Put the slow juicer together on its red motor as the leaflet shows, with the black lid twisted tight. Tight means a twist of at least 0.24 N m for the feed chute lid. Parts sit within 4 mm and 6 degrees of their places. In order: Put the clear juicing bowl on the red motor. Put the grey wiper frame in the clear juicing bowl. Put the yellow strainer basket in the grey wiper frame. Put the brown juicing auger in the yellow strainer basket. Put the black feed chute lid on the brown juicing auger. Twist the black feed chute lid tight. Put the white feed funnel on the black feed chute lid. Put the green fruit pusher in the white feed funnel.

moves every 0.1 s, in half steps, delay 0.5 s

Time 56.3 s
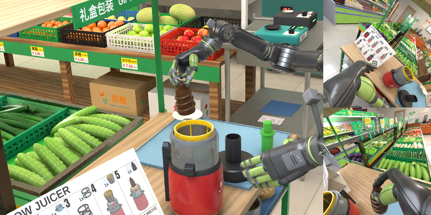C523 R511646632482572433404500527012t515536624i523559624m506568626r490543555l478542550e603651686 L551641498494545589591467523096t515512623i521394624m504394625r487393622l472396602e610678444

R507462397498478500500
R507476397500478500500e448478449
R506500403500478500500
R507520415500478500500
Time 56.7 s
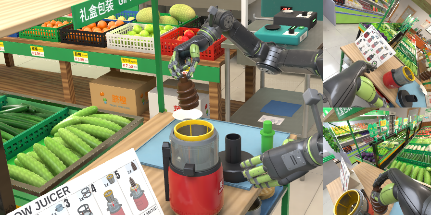C523 R512632612492572431401500512012t515536624i523559624m506568626r490543555l478542550e588647678 L551641498494545589591467523096t515512623i521394624m504394625r487393622l472396602e610678444

R507526442500484500500
R505518470498492502500
R504510491
R504504499
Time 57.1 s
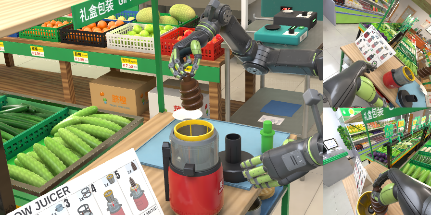C523 R514624590503572430400500496012t515536624i523559624m505568626r490543555l478542550e576642667 L551641497494545589591467523096t515512623i521394624m504394625r487393622l472396602e610678444

hold
R502498502
hold
hold
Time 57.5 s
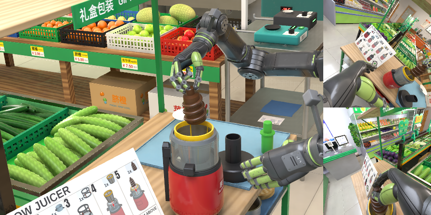C523 R515629576511572431401500484012t515536624i523559624m505568626r490543555l478542550e571644661 L551641497494545589591467523096t515512623i521394624m504394625r487393622l472396602e611678444

R503496503
R503496503502500500500
hold
hold
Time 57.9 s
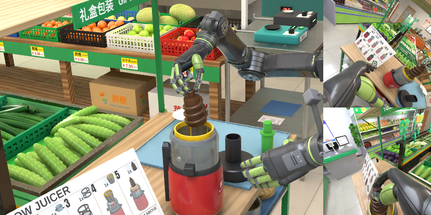C523 R515630576511571431401500484012t515536624i523559624m505568626r490543555l478542550e571645660 L551641497494545589591467523096t515512623i521394624m504394625r487393622l472396602e610678444

hold
Rt501517494i500497499m500484493
R505496505
R505498505
hold
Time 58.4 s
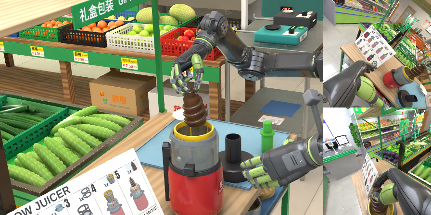C523 R515630576511572431401500484012t515536624i523559624m505568626r490543555l478542550e571645660 L551641497494545589591467523096t515512623i521394624m504394625r487393622l472396602e611678444

hold
hold
R505498505497500505500
R507500506493500511500
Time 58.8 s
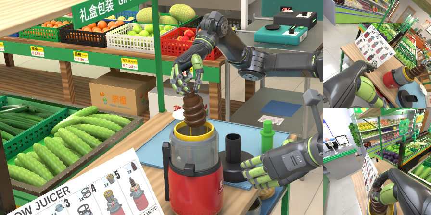C523 R515630576511572431401500484012t515536624i524559624m505568626r490543555l478542550e571645660 L551641497494545589591467523096t515512623i521394624m504394625r487393622l472396602e610678444

R509506506488500516500m501483492
R509512506487500520500
R507526506491500512500
R505536503497500505500
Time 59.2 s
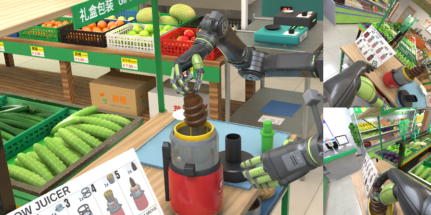C523 R515630576511572431401500484012t515536624i524558624m505568626r490543555l478542550e571645661 L551641497494545589591467523096t515512623i521394624m504394625r487393622l472396602e610678444

R503544503
R502544502
R504544501
R504542501
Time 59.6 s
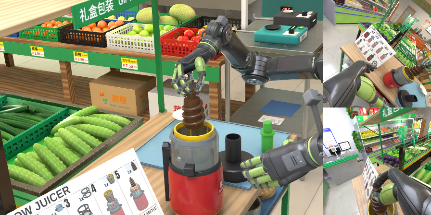C523 R516632577504568426402488484012t515536624i524558624m506568625r490543555l478542550e575651664 L552641497494545589591467523096t515512623i521394624m504394625r487393622l472396602e610678444

R503538503
R502532502
R502524502
R503516503i499499500
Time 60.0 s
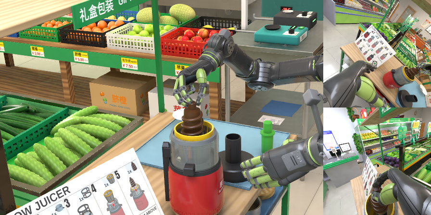C523 R516641577502567425402486485012t515536624i524558624m506568625r490543555l478542550e579658666 L551641497494545589591467523096t515512623i521394624m504394625r487393622l472396602e610678444

hold
hold
hold
R502504502500498498500
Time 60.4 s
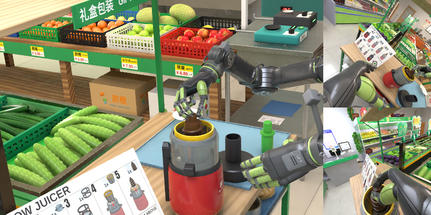C523 R516650577502566425402486484012t515536624i524558624m506568625r490543555l478542550e583663666 L552641497494545589591467523096t515512623i521394624m504394625r487393622l472396602e610678444

R500504502500486498500
R498502502502474498500
R498502502502466500500
R500500502500466500500
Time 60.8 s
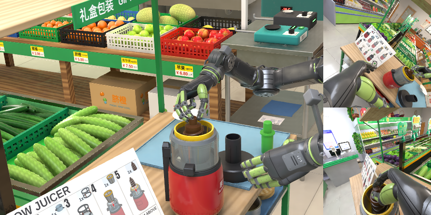C523 R517651577502566425402485485012t516536624i524558624m506567625r490543555l478542550e583664667 L552641497494545589591467523096t515512623i521394624m504394625r487393622l472396602e610678444

R500500500500466500500
R500500500500466500500
R500500500500466500500
R500496500500466500500t499518493
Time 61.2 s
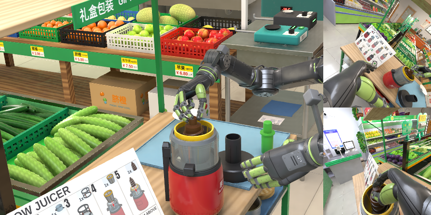C523 R516651577509566426404486475012t516536624i524559624m506567625r490543555l478542550e582663666 L552641497494545589591467523096t515512623i521394624m504394625r487393622l472396602e610678444

R500494500500466500500
R500496500500466500500
R500500500500466500500
R500500500500468502500
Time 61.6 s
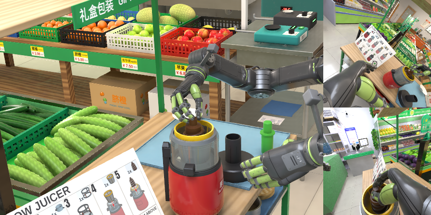C523 R516652577528567431413486452012t516536624i523558624m506567625r490543555l478542550e577662661 L551641497494545589591467523096t515512623i521394624m504394625r487393622l472396602e610678444

R500502500500476502500
R502502500500484500500
R503496503500506500500
hold
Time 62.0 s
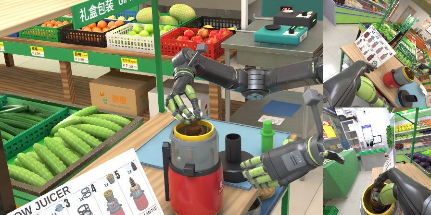C523 R516652577544566440428486432012t515536624i523558624m506567625r490543555l478542550e571659653 L551641497494545589591467523096t515512623i521394624m504394625r487393622l472396602e610678444

R505496505
hold
hold
R502502502500502500500t497519492i500501500m499485493
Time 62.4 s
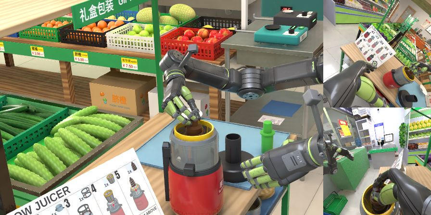C523 R516652577554566449442485420012t517535624i523558624m506566624r490543555l478542550e566656647 L551641497494545589591467523096t515512623i521394624m504394625r487393622l472396602e611678444

R503508503500506500500
R503514505502508500500
R505516505500508500500
R503514503500508500500
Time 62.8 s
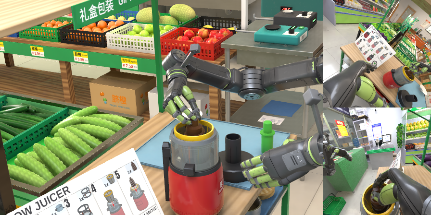C523 R516652577552566446438485423012t516535624i523558624m506566624r490543555l478542550e568657649 L552641497494545589591467523096t515512623i521394624m504394625r487393622l472396602e611678444

R504512501500506500500
R504506501500504500500
hold
hold
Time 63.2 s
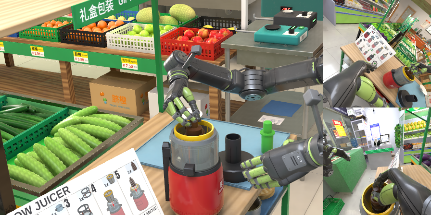C523 R516654577549567444435485426012t516535624i523559624m505567624r490543555l478542550e570660651 L552641497494545589591467523096t515512623i521394624m504394625r487393622l472396602e610678444

hold
Rt499509497m500492497
Rt499500500m500499500
R502500500t500498500i500502500m500502500
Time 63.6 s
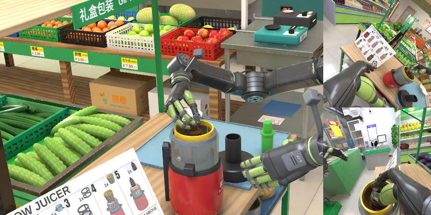C523 R516656577547566441432485428012t515536624i523559624m505567624r490543555l478542550e571661652 L552641497494545589591467523096t515512623i521394624m504394625r487393622l472396602e610678444

R502498500t500496500i500505500m500504500
R504488501t500487500i500513501m500511500r500499502l500499501
R507472504t500473500i500527502m501525500r500496504l501498505
R514444520502504500500t500465500i500538500m501532500r500499505l500498504
R526426539502508500500t500471500i500529500m501524500r500499503l501498506
R543432565504512499500m500509500r500500506
R557454585505518497500l501499504
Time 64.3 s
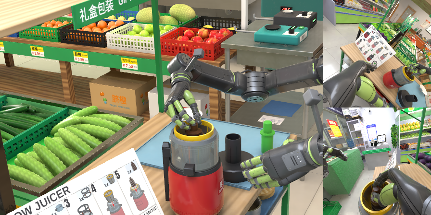C523 R516655577547566442432485428022t516530624i523563624m505572625r490543556l478542551e571661652 L551641497494545589591467523096t515512623i521394624m504394625r487393622l472396602e610678444

R563488594507522495500m500498500r500499505
R561520592507524495500r500500502e588508583
R554550580507522495500
R548572570507520495500
